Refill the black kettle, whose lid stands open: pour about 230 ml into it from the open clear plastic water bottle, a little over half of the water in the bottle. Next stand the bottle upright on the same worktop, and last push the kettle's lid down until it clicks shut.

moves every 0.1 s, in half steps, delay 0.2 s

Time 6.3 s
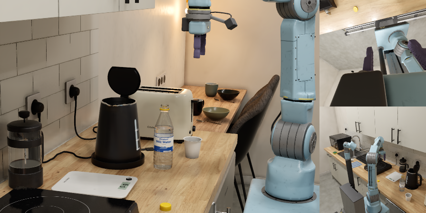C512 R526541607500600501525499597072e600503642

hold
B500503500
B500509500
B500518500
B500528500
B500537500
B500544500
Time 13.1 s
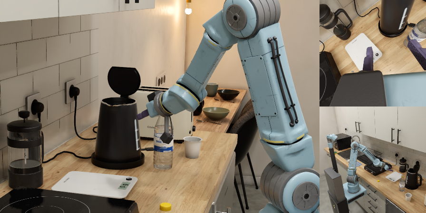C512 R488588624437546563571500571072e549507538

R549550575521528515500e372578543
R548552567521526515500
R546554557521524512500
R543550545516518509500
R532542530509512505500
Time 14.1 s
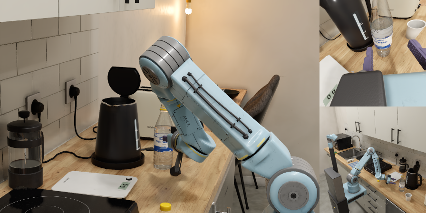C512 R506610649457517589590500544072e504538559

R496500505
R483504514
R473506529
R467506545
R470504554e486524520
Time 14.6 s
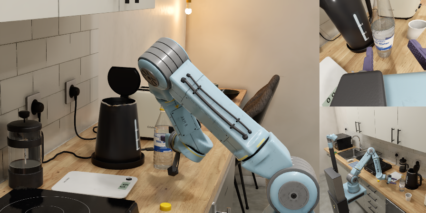C512 R503611651457517589590500544072e504539559

R473500553
R478498544
R484500534
R488500527
R498500521
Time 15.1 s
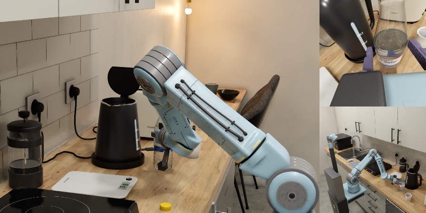C512 R496611664457517589590500544072e501544564

R504500514
R504500508
hold
R500500500
R501500498500500500460
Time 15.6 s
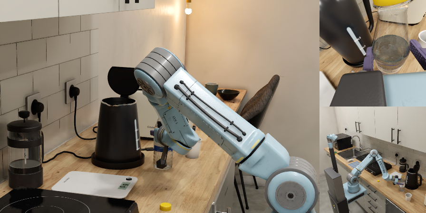C512 R496611669457517589590500544072e501546568

R500500500500500500460
R500500500500500500460
R500500500500500500460
R500500500500500500490
R500500500500500500490
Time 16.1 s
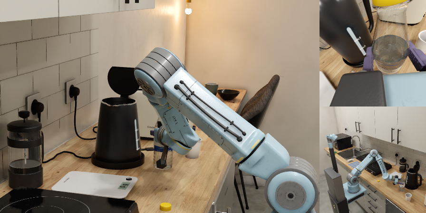C512 R496611669457517589590500544062e501546568

R500500500500500500490
R498500499500500500490
hold
hold
R500500500
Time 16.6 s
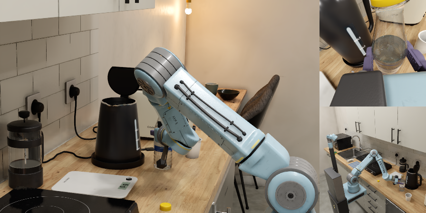C512 R496611669457517589590500544060e501546568

hold
hold
R498480499
R494460495500498500500
R488440490496496505500e532452475
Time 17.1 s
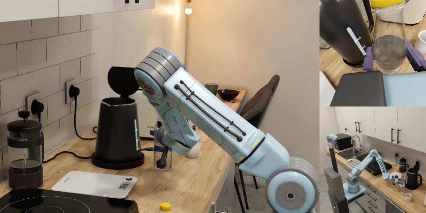C512 R496611669457518589590500544060e501546568

R480436483491492508500e543442474
R473436477484488516500
R468438473480486520500
R461442469479484522500
R455444467478484520500
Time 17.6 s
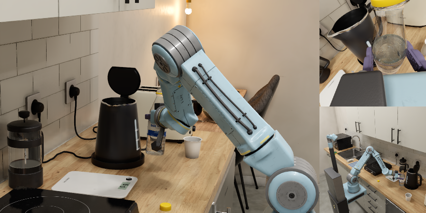C512 R489594663448522582585516550060e515528561

R453448466476484519500
R450450463475482521500
R449454465476482522500
R446458468476482519500
R445462472475482518500
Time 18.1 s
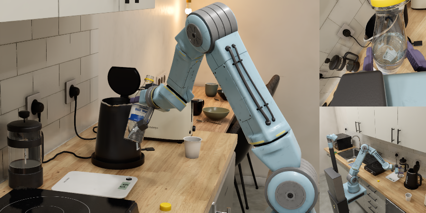C512 R478582655433528569573541555060e530517559

R445462475473482519500e523492509
R446468483473484519500e511500515
R444472489475486518500
R445476503472488518500
R450480513472490518500
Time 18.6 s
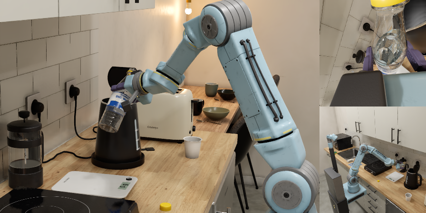C512 R461572648418529549554568550060e539514563

R458488525473492516500
R466490531477494515500
R473494535483496511500
R483498530488498508500
R491498516493500505500
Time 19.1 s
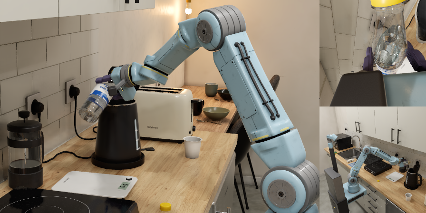C512 R451569654411527537541583537060e537518572

hold
hold
R500500500497500500500
hold
hold
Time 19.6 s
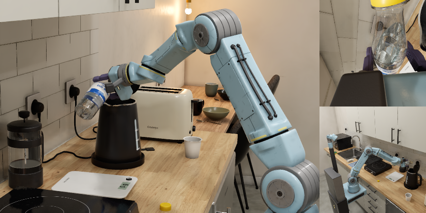C512 R449569657410526536539586533060e535521576

hold
hold
hold
hold
hold
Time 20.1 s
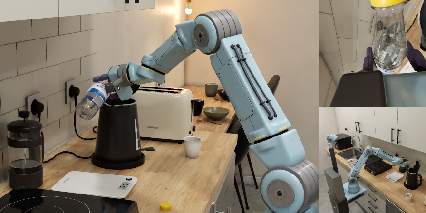C512 R449569657410527536539586533060e535521576

hold
R501500498493500505500
R501502498485500508500
R500506500477500512500
R502508501470500514500
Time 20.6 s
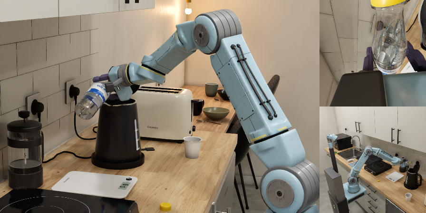C512 R449569656410526535537588530060e535521576

R502510501469500515500
R503510503471500515500
R502506504477498512500
R502500504484498507500
R502496501490500505500
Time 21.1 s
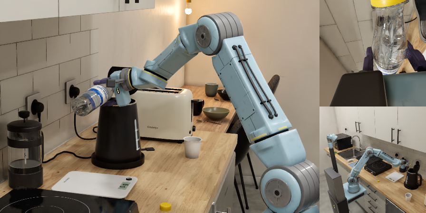C512 R449572657407523529525597505060e537522581

R502496501495500503500
R502498501495500503500
R502498501495500503500
R501498498496500502500
R500496500496500502500
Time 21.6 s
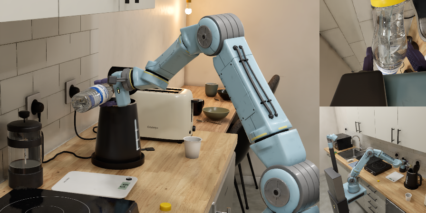C512 R450572658406522526522598498060e538523583

R500496500496500502500
R500498500
R502498501497500500500
R502498501496500502500
hold
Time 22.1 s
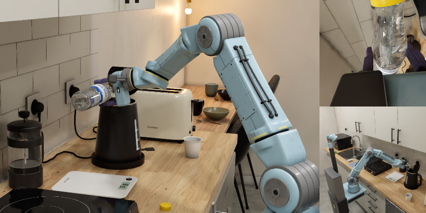C512 R450571658406521526521598496060e538523584

R501498498496500502500
R503496500
R502496501
R502496501497500503500
hold
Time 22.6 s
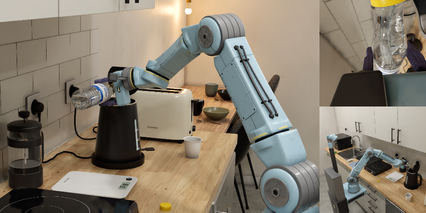C512 R450571658406521525520598493060e539523584

R502496501496500502500
hold
R500496500497500500500
R500496500496500502500
hold
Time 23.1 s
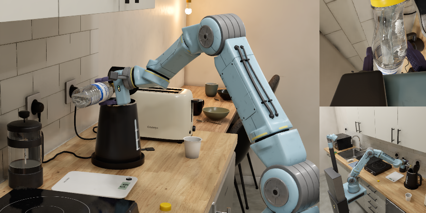C512 R450570658405521525519598491060e539523585

R500498500499500502500
R500498500499500502500
hold
R502498501497500500500
hold
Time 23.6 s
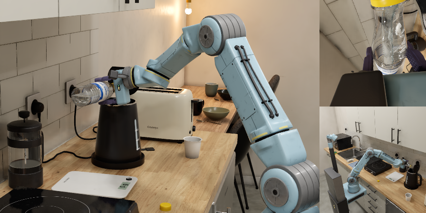C512 R450570658405520524518598489060e539523585

hold
hold
hold
hold
hold
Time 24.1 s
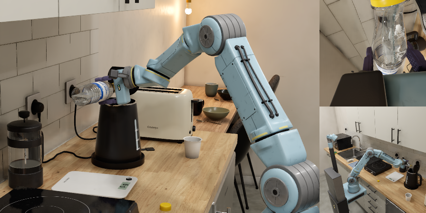C512 R450570659405520524518598488060e540523585

hold
hold
hold
hold
hold
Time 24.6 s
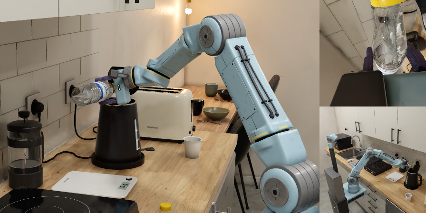C512 R450570659405520524518598488059e540523585

hold
hold
hold
hold
hold
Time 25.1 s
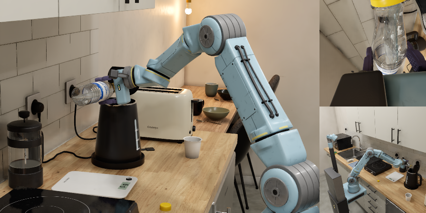C512 R450570659405520524518598488059e540523585

hold
hold
hold
R500500497503500500500
R500504497507500498500
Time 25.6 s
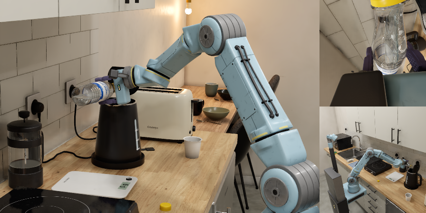C512 R450570659405520524518598488059e540523585

R498508496511500496500
R497510495515500492500e485500487
R497506495520500488500
R496500492527500486500
R500492494530502486500
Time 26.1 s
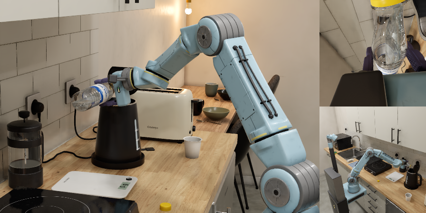C512 R449571657406523527524597501059e537523582

R500488497531502485500
R498486499531500485500
R502488494531500485500
R519496474533502483500
R537504453531504482500
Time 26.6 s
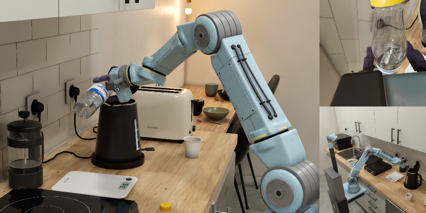C512 R449569657410526534536589527059e536521578

R550508456528508482500
R554514473528510482500
R555520491530512480500
R554524504530512480500e495494469
R557528514527514481500
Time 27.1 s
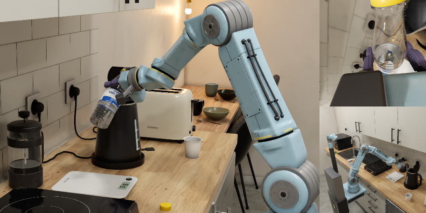C512 R461571648417529547552571548059e540515565

R556532521527516481500
R556536529527518481500
R552538531527518481500
R553540534525518479500
R553544537525518479500
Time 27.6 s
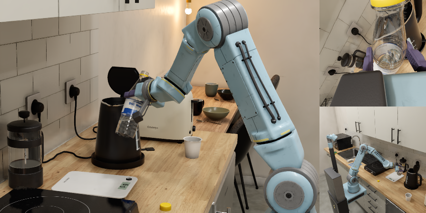C512 R476580654430528566570545555059e536515560

R551548538525518479500e430544506
R547552537524518478500
R541554532524516478500
R538558529524514478500
R530560523518512481500
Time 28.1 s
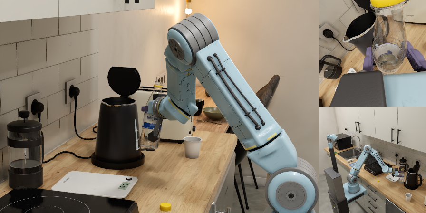C512 R489592663447523582585517550059e520524561

R524558518513510488500
R514546512507506495500
R506534505
R503524503
R502518501
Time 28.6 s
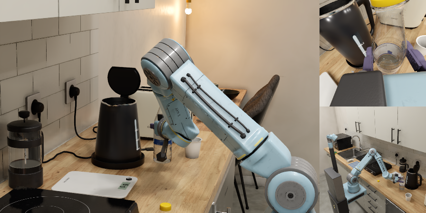C512 R495606669457517588590500544059e505540566

hold
hold
R501498498501500498500
Re494506495
R500500500
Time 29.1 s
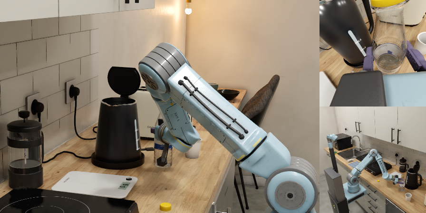C512 R496609669457517588590500544059e504543568

hold
hold
hold
R500502500
R500504500
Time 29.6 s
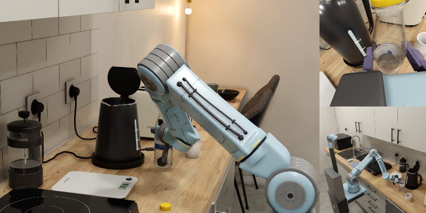C512 R496609669457517588590500544059e503544568

R500508500
R500508500
R500508500
R500508500
R500500500
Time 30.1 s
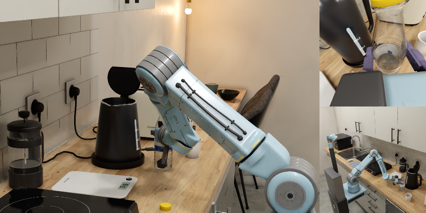C512 R496611669457517589590500544059e502545569

hold
hold
hold
hold
hold
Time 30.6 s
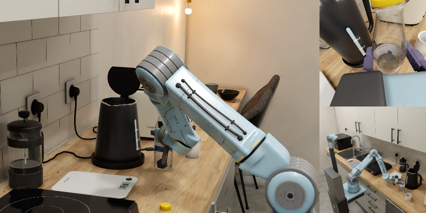C512 R496611669457517588590500544059e502545569

R500500500500500500512
hold
hold
hold
hold
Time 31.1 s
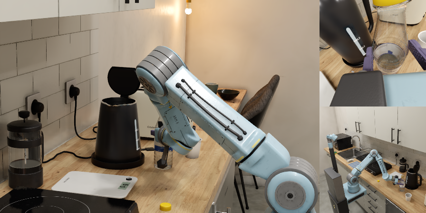C512 R496611669457517588590500544072e502545569

hold
R500500494
R499498489
R502496479
R509492468
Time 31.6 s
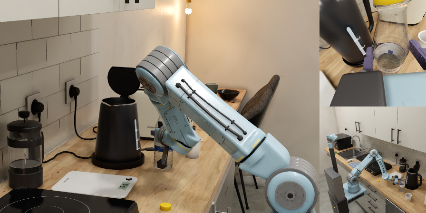C512 R496611668457517588590500544072e502545568

R516482459
R522468456
R521442460
R516418472e557428448
R510404488498496499500e573426454
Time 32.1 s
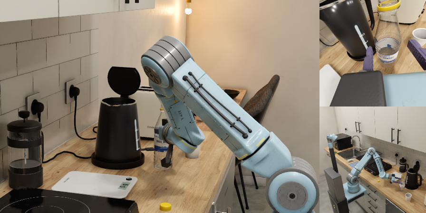C512 R500603658457517589590500544072e508535559

R503402505498492499489e583430470
R498400524498486499500e587436493
R495404540497482497468e583448513
R492416559497480497500e569466532
R489426569498478499464e551484548
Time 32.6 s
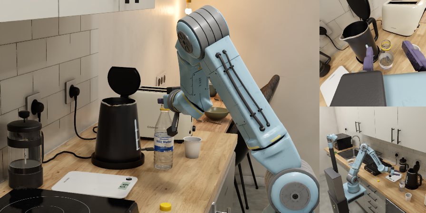C512 R501580659450519585586499551056e525520553

R487436581497478497500e534498562
R483448588497478497469e518512575
R478464594497474497500e503528589
R472480595497472497500e494544600
R463500587495468496500
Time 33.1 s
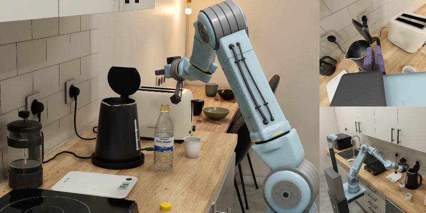C512 R497562680435522573574499567000e537516567

R452514575494468498500
R444528560496476499500
R442532540499486502500
R451526521499492502500
R467520511500496500500
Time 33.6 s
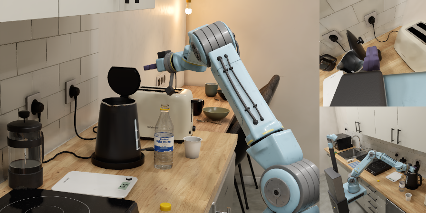C512 R484565701419526553555500583000e534533595

R482512503
R493506499
hold
hold
R497502495495502496500
